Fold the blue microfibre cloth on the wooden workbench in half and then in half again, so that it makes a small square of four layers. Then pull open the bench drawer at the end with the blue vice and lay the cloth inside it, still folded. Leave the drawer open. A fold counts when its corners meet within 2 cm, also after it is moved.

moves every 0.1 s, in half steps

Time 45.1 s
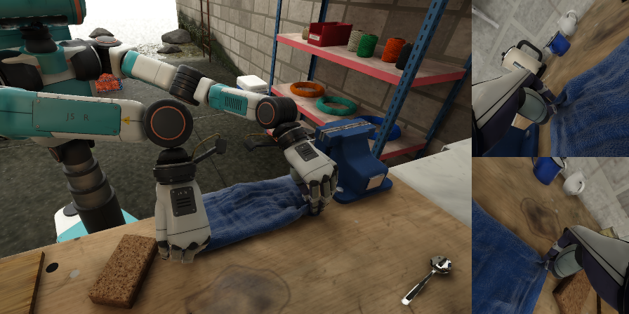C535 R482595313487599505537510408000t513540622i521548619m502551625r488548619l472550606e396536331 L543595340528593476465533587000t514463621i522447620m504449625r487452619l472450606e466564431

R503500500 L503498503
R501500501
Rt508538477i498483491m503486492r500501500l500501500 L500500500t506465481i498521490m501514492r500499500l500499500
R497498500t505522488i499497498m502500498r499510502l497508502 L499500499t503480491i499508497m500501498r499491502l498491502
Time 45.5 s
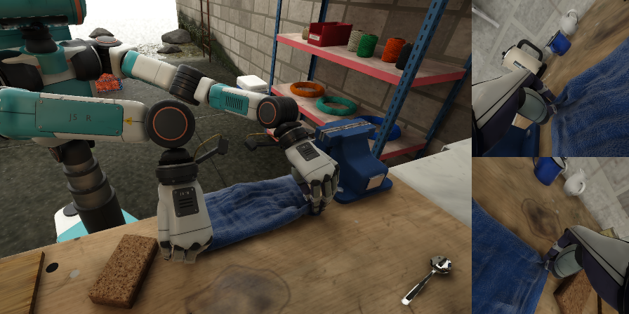C535 R482595314487599505537510408000t513540622i521548619m502551625r488548619l472550606e396537331 L543595341528593476464533587000t514463621i521447620m504449625r487452619l472450606e466564431

Rt502495499i501516504m500517499r498526503l498522502 Lt501506500i500486502m500486500r499478502l498479502
Rt502477500i502529504m500526499r499526500l500526501 Lt501521501i500478502m499476499r500470500l500474501
Rt502470501i501528503m501523498r501519499l502521499 Lt501525501i499479502m500478499r500479500l501480499
Rt500477501i499519501 Lt501524500i499482500m500488498r502492498l501490499
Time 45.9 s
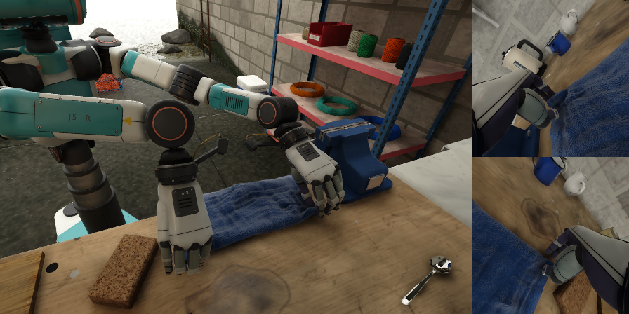C535 R482595313487599505537510408033t515525622i523573623m503574624r486574621l471575608e396536331 L544595340528593476464534587030t515474621i521429623m504428624r487425621l471425608e466563431

Rt500491500i498507500r501506499l502506499 Lt501520500i500492500m500492499r501496499l501494499
R500500500m500501500 Lt501516500m500496499l501496499
hold
Lt501510500
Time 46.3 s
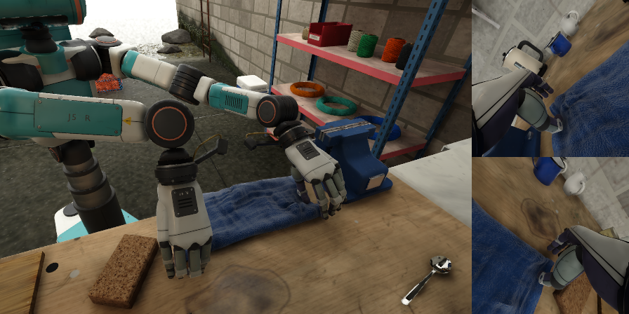C535 R482595313487599505537510408049t515516622i521580623m504579623r487579620l473580607e396537331 L543594340528593476465534587050t514486620i521421623m504421623r488421620l472419607e466563431

Lt502508500r500499500
Lt502507500
Lt502506500
Lt502504500
R500494500 L500504503t502502499
R500482500 L499492504501500501500t502503500
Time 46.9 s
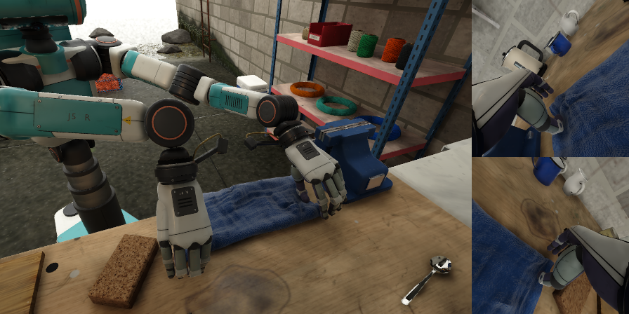C535 R482595313487599505537510408049t515516622i521580623m504579623r487579620l473581607e396536331 L543594340528593476465533587051t515486619i521421623m504421623r488420620l472419607e466563431

R500470503 L496480507
R502462504500498500500 L494464513
R504458504499490499500 L489456525t499497501
R504460504497476497500 L478450542t499495502
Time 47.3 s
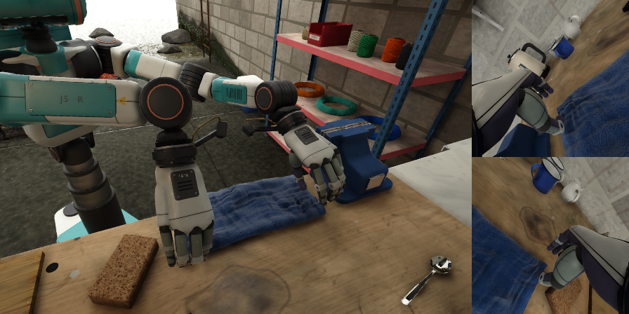C535 R483586314487599503543509410049t515516622i521580623m504579623r487579620l473581607e396533331 L541586345528593477464533588052t516488620i521421623m504421623r488420620l472419607e469563437

R504466504497466497500 L468452560499500501500t499495501
R507466507496460496500 L460458574496504502500t499497501
R512468511496458496500e482482490 L461472586490510502500t499499501
R519476512494456497500 L463488588483520504500
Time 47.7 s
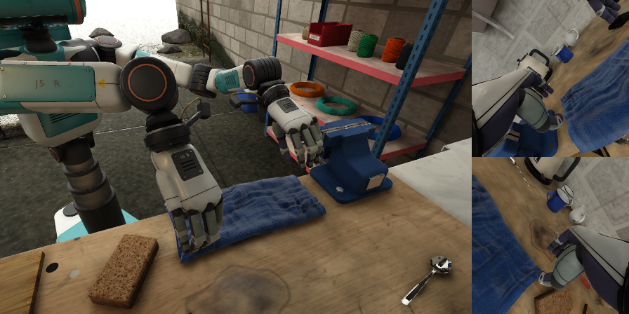C535 R486579316489599496569505428049t515516622i521580623m504579623r487579620l473581607e391530328 L533578362526592470468537587048t515484622i521421623m504421623r488420620l472419607e475570460

R522484512494456497500 L465504590476528505500
R519492512496458496500 L466512591473530506500e489548614
R520496513496458496500 L467512594473530506500
R522498514496458496500 L467512597473530506500
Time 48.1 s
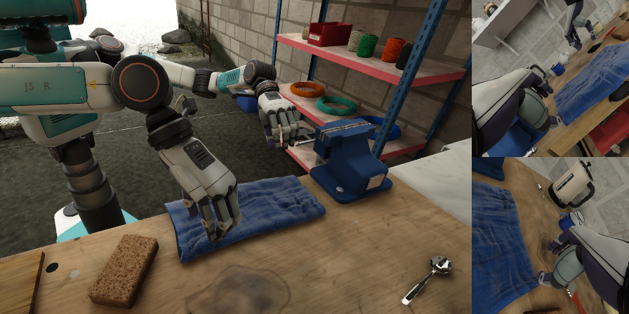C535 R491578318494599489589501454049t515516622i521580623m504579623r487579620l473581607e390531326 L525581381514585449486553584048t515484622i521421623m504421623r488420620l472419607e473580485

R523502516496458496500 L472516593472528507500
R526504518496456496500 L486524587472528507500
R529504518496456496500 L503534578473530506500
R531506517496458496500e513516506 L523544564472530504500
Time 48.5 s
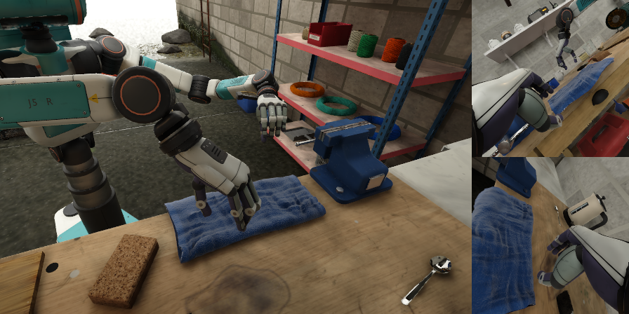C535 R498579322501599485599497486049t515516622i521580623m504579623r487579620l473581607e391535326 L522587399498573432501568573048t515484622i521421623m504421623r488420620l472419607e466591496

R528506517496460496500 L537550549473528503500
R521504513496466496500 L539548535479522503500
R518504510497474497500 L537540522483516504500
R516502509497476497500 L536536517486514504500
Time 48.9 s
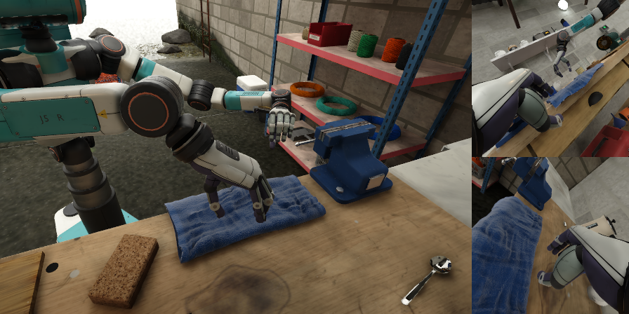C535 R503580324507598483599494511049t515516622i521580623m504579623r487579620l473581607e394539328 L530596406485561422510579560048t515484622i521421623m504421623r488420620l472419607e467592485

R515502511497476497500 L530532514489512501500
R515504511499474499500 L520524510492510500500
R515500511497474497500 L513514506494506500500e528434436
R515502511497476497500 L507506504497504500500e515444454
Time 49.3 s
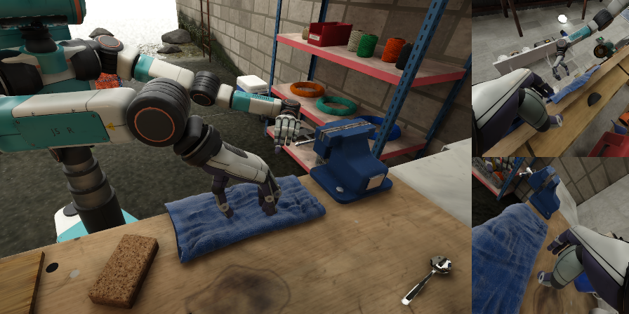C535 R506580326512598482596493528049t515516622i521580623m504579623r487579620l473581607e397543330 L534600407479556419514583554048t515484622i521421623m504421623r488420620l472419607e473580470

R513504509499480499500 L502504504e507468480
R510500507499488499500 Le502486491
hold
hold
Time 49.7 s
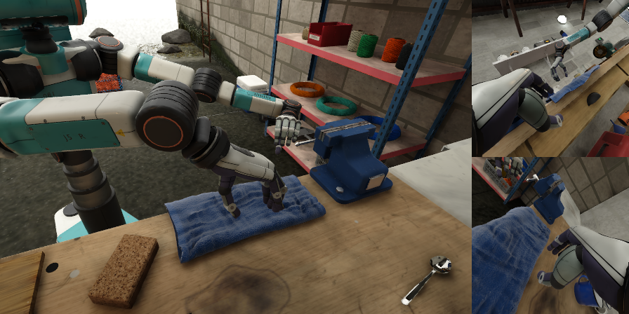C535 R508581328514597483592493537049t515516622i521580623m504579623r487579620l473581607e400545333 L534601408479556420514583554048t515484622i521421623m504421623r488420620l472419607e475576467

R496498499500500500500 L499498499
hold
Lt500501500m500499500r500499500l500499500e497516516
R500500500 L501502499500496500500t500504500i500496500m500496500r500496500l500496499
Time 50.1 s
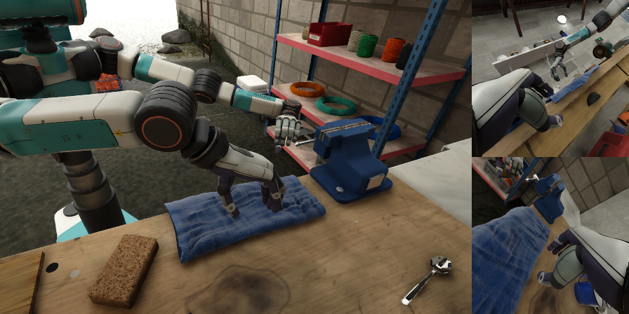C535 R508581327514597483592493538049t515516622i521580623m504579623r487579620l473581607e400545332 L534601407479556420514583554049t515484622i521421623m504420623r488420620l472419606e475577468

L496504496503490500500
L484500491503484500500i500497500
L473496489503478500500
L469496483504474501500
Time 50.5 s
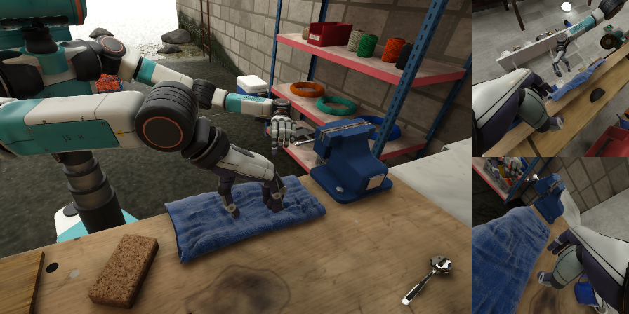C535 R508581328514597483592493538049t515516622i521580623m504579623r487579620l473581607e400545332 L531601405490559420506581558056t515488622i521417623m504417623r488417620l472415606e468592486

L468498479504470501500
L466500475506464500500e460526580
L464500471508460500500
L468498466508458500500
